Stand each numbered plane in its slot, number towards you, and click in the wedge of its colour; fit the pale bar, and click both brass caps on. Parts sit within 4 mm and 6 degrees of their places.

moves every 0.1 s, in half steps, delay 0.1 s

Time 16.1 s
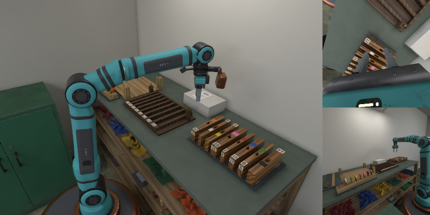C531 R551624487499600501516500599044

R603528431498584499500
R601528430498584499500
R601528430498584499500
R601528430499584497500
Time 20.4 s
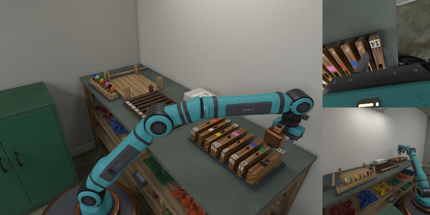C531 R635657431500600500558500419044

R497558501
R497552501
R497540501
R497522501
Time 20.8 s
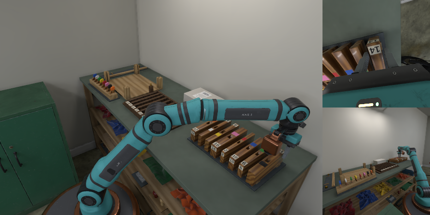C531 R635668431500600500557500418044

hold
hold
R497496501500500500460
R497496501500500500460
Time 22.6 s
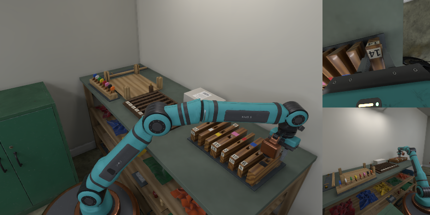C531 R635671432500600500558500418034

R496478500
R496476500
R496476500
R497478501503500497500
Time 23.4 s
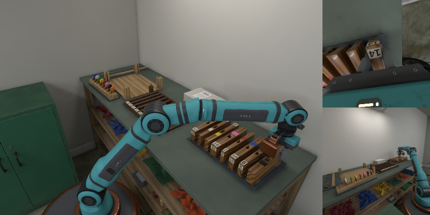C531 R635669431502600501558499418034

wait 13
R498484499503500499500
hold
hold
hold
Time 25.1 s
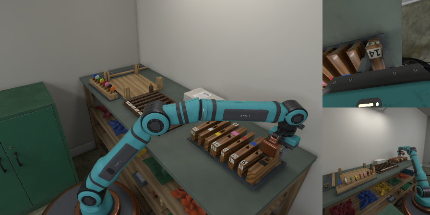C531 R635669431503600501558499418034

R497484501
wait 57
R497484501
hold
hold
hold
hold
hold
hold
hold
hold
hold
hold
hold
hold
hold
hold
R497484501503500499500
hold
hold
hold
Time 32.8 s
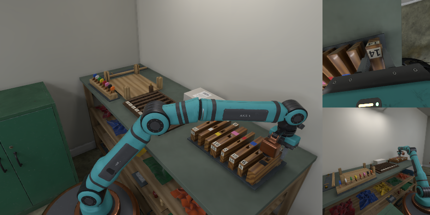C531 R635669431503600501558499418034

hold
hold
hold
hold
hold
hold
hold
hold
R496484500
hold
hold
hold
hold
hold
hold
hold
hold
hold
hold
hold
R497484501
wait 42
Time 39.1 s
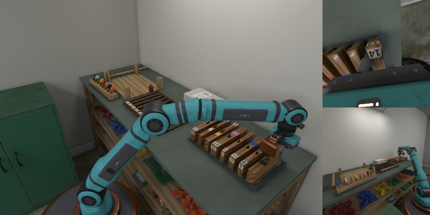C531 R635668431503600501558499418034

hold
hold
hold
hold
hold
hold
hold
hold
hold
hold
hold
hold
hold
hold
R497484501503500499500
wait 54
R496484500
hold
hold
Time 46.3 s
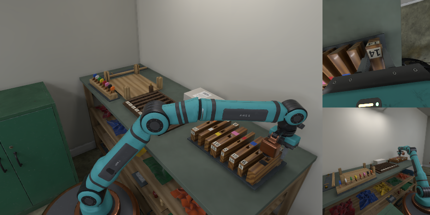C531 R635668431504600501557499418034

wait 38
R497484501503500499500
hold
hold
hold
hold
hold
hold
hold
hold
hold
hold
hold
hold
hold
hold
hold
hold
hold
hold
hold
hold
hold
hold
hold
hold
hold
hold
hold
hold
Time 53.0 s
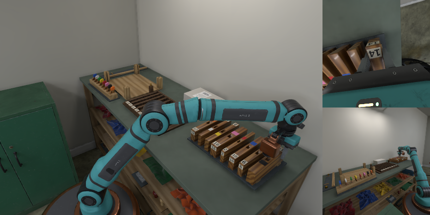C531 R635668431504600501557499418034

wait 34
R497484501504500500500
hold
hold
R496484500
hold
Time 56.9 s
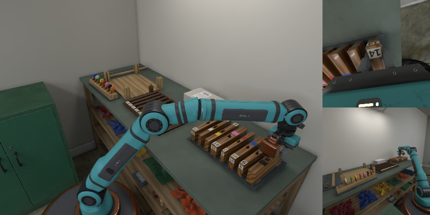C531 R635668431505600502558499418034

hold
hold
hold
hold
hold
hold
hold
hold
hold
hold
hold
hold
hold
hold
hold
hold
hold
hold
hold
hold
hold
hold
hold
hold
hold
hold
hold
hold
hold
hold
hold
hold
hold
hold
hold
hold
hold
hold
hold
hold
hold
hold
hold
hold
hold
hold
hold
R497484501503500499500
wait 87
R496484500
hold
hold
hold
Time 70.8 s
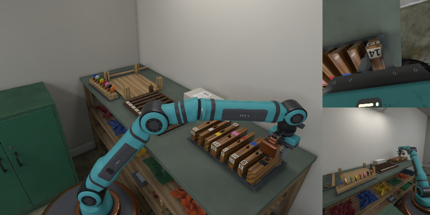C531 R635668431505600502557499418034

hold
hold
hold
hold
hold
hold
hold
hold
hold
hold
hold
hold
hold
hold
hold
hold
hold
hold
hold
hold
hold
hold
hold
hold
hold
hold
hold
hold
hold
hold
hold
R497484503503500499500
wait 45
R496484500
hold
hold
hold
hold
hold
hold
hold
hold
hold
hold
hold
hold
hold
hold
hold
hold
hold
hold
hold
hold
hold
hold
hold
hold
hold
hold
hold
hold
hold
hold
hold
hold
hold
hold
hold
hold
hold
hold
hold
hold
hold
hold
hold
hold
R497484501504500500500
hold
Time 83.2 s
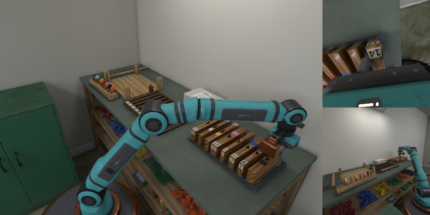C531 R635668431506600502557499418034

hold
hold
hold
hold
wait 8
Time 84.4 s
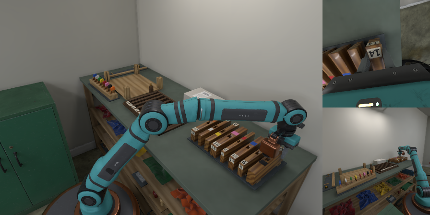C531 R635668431506600503557499418034

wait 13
R496484500503500499500
hold
hold
hold
hold
hold
hold
hold
hold
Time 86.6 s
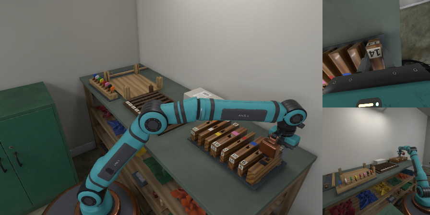C531 R635667431506600503557499418034

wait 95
R497484501503500499500
hold
hold
hold
hold
hold
hold
hold
hold
hold
hold
hold
hold
hold
hold
hold
hold
hold
hold
hold
hold
hold
hold
hold
hold
hold
hold
hold
hold
hold
hold
hold
hold
hold
hold
hold
hold
hold
hold
hold
hold
hold
hold
hold
hold
hold
hold
hold
hold
hold
hold
hold
hold
hold
hold
hold
hold
hold
hold
hold
hold
hold
hold
hold
hold
hold
hold
hold
hold
hold
hold
hold
hold
hold
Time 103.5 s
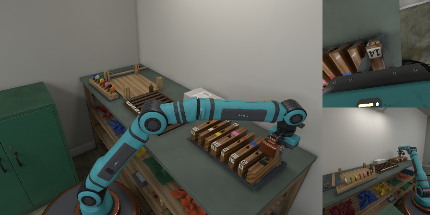C531 R635667431507600503557499418034

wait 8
R496484500503500499500
hold
hold
hold
R497484503
hold
hold
hold
hold
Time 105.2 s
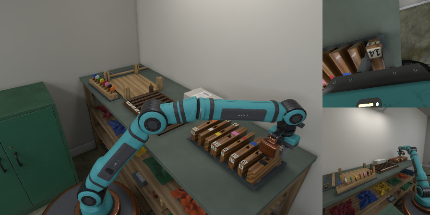C531 R635667431507600503557499418034

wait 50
R496484500
hold
hold
hold
hold
hold
hold
hold
hold
hold
hold
hold
hold
hold
R496484500504500500500
hold
hold
hold
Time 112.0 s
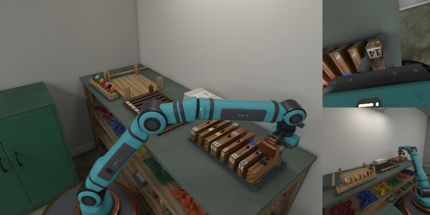C531 R635667431508600504557499418034

R497486503
hold
hold
hold
R496484500
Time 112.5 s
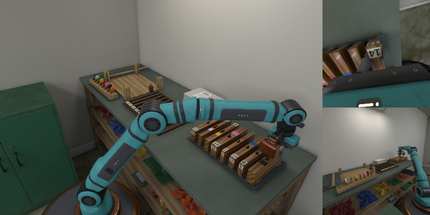C531 R635667431508600504557499418034

hold
hold
hold
hold
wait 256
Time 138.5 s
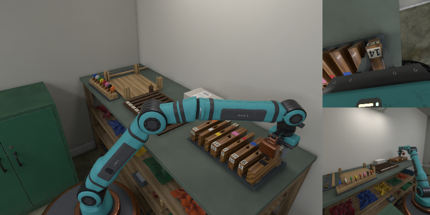C531 R635667431508600504557499418034

hold
hold
hold
hold
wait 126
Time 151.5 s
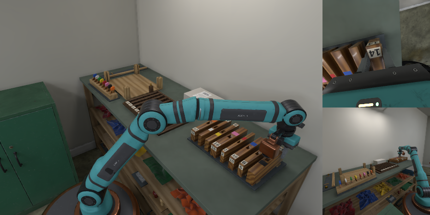C531 R635667431508600505557499418034

hold
hold
hold
hold
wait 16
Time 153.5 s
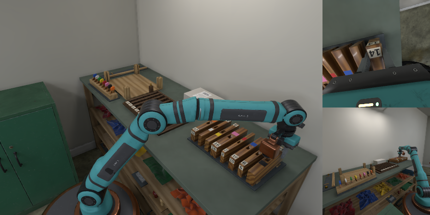C531 R635667431508600505558500418034

hold
hold
hold
hold
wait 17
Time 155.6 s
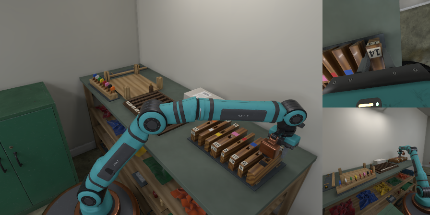C531 R635667431508600506558500418034

hold
hold
hold
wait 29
R497490501500500500500
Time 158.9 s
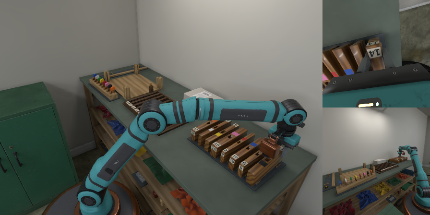C531 R635666431508600506558500418034

R497488501501500498500
R496488500
R496486500502500496500
R496484500502500494500
hold
R494484499
R494484499502500496500
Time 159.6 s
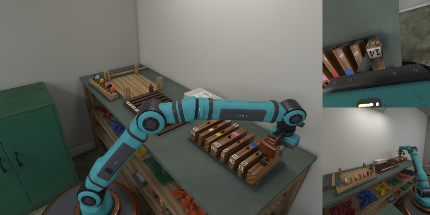C531 R635666431509599506558500418034

hold
hold
R496484500
hold
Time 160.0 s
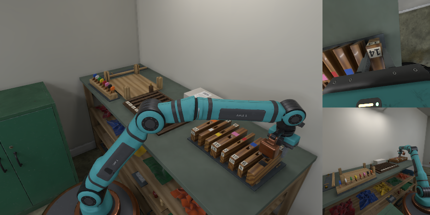C531 R635666431510599507558500418034

R496484500501500498500
hold
hold
hold
R496484500501500498500
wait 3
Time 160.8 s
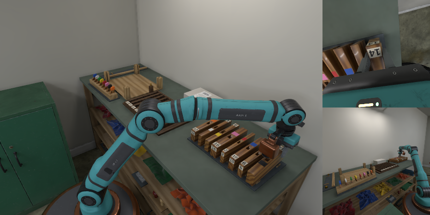C531 R634665431511599507558500418034

hold
R496484500501500498500
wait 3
R496484500501500498500
hold
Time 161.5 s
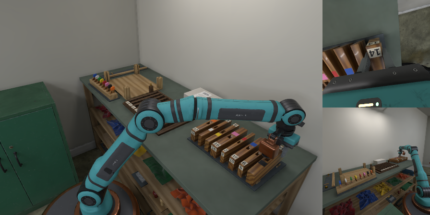C531 R634665431511599508558500418034

hold
hold
R496484500503500499500
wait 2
R496484500501500498500
hold
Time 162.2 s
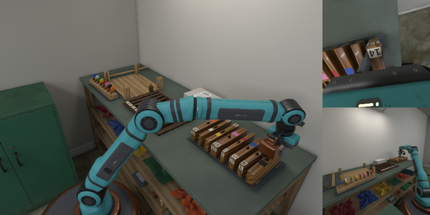C531 R634665431512599508558500418034

hold
R496484500501500498500
hold
hold
R496484500501500498500
hold
hold
R496484500
R496484500501500498500
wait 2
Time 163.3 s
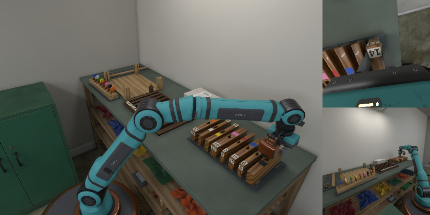C531 R634664430513599508558499418034

R496484500503500499500
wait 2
R495484502501500498500
hold
R495484502
R496484500
